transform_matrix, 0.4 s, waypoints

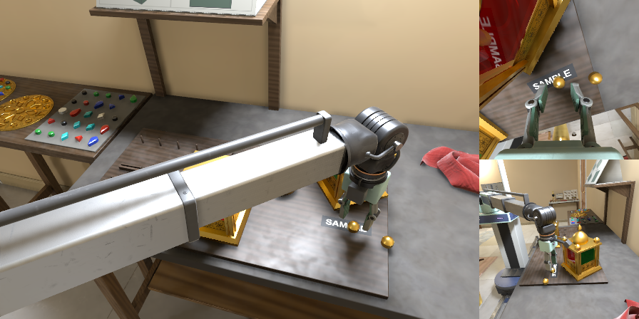R 696 638 59, 0 0 -100, 93 -38 0, 42. Camera 628 131 659, -26 70 -67, 95 30 -6
matrix: 0.380 0.925 0.003 0.696 0.925 -0.380 0.002 0.638 0.003 0.002 -1.000 0.059; gripper: 0.042

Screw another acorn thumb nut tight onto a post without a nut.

matrix: 0.392 0.920 -0.004 0.696 0.920 -0.392 -0.002 0.639 -0.003 -0.003 -1.000 0.031
